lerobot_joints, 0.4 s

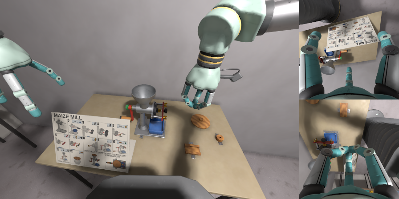R joints 138 34 -118 114 -81 93 73, 402 -152 1199, 0 0 -100, -83 56 0, 0, tips 0 -8 144, 6 1 143, -5 2 143. L joints 147 60 -114 110 -105 134 100, 357 337 1269, 0 0 -100, -18 98 0, 142, tips 0 82 146, 70 -41 147, -71 -41 146. Torso joints 424. Base. Camera 110 1 1469, 76 1 -65, 1 -100 0
{"right_j1.pos": 137.8, "right_j2.pos": 33.5, "right_j3.pos": -117.7, "right_j4.pos": 113.8, "right_j5.pos": -81.3, "right_j6.pos": 93.2, "right_j7.pos": 72.7, "right_grip.pos": 0, "right_thumb_x.pos": 0.0, "right_thumb_y.pos": -8.2, "right_thumb_z.pos": 143.6, "right_index_x.pos": 5.9, "right_index_y.pos": 1.2, "right_index_z.pos": 142.9, "right_middle_x.pos": -5.1, "right_middle_y.pos": 1.8, "right_middle_z.pos": 143.2, "left_j1.pos": 147.1, "left_j2.pos": 60.0, "left_j3.pos": -113.8, "left_j4.pos": 110.5, "left_j5.pos": -105.3, "left_j6.pos": 134.1, "left_j7.pos": 100.0, "left_grip.pos": 100, "left_thumb_x.pos": 0.0, "left_thumb_y.pos": 82.2, "left_thumb_z.pos": 146.4, "left_index_x.pos": 70.3, "left_index_y.pos": -40.6, "left_index_z.pos": 147.1, "left_middle_x.pos": -70.9, "left_middle_y.pos": -40.9, "left_middle_z.pos": 146.4, "t1.pos": 424.3, "forward.pos": 0.0, "left.pos": 0.0, "turn_left.pos": 0.0}

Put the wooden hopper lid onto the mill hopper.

{"right_j1.pos": 137.9, "right_j2.pos": 33.6, "right_j3.pos": -117.6, "right_j4.pos": 114.0, "right_j5.pos": -81.3, "right_j6.pos": 93.1, "right_j7.pos": 72.9, "right_grip.pos": 0, "right_thumb_x.pos": 0.0, "right_thumb_y.pos": -10.7, "right_thumb_z.pos": 144.7, "right_index_x.pos": 7.4, "right_index_y.pos": 2.3, "right_index_z.pos": 144.0, "right_middle_x.pos": -6.6, "right_middle_y.pos": 2.3, "right_middle_z.pos": 144.2, "left_j1.pos": 147.2, "left_j2.pos": 60.1, "left_j3.pos": -113.8, "left_j4.pos": 110.6, "left_j5.pos": -105.3, "left_j6.pos": 134.2, "left_j7.pos": 99.9, "left_grip.pos": 100, "left_thumb_x.pos": 0.0, "left_thumb_y.pos": 82.7, "left_thumb_z.pos": 146.3, "left_index_x.pos": 70.6, "left_index_y.pos": -40.9, "left_index_z.pos": 147.0, "left_middle_x.pos": -71.0, "left_middle_y.pos": -41.0, "left_middle_z.pos": 146.3, "t1.pos": 424.3, "forward.pos": 10.9, "left.pos": -18.7, "turn_left.pos": 6.5}
